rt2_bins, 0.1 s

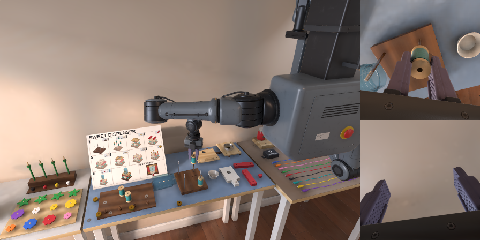R 513 -245 472, 95 6 30, 10 87 -49, 94. L 373 336 130, 0 0 -100, -46 -89 0, 27. Base. Camera -555 608 845, 88 -19 -44, -22 -98 -2

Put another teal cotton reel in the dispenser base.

0 128 128 128 128 128 128 0 128 128 117 128 128 128 206 128 128 128
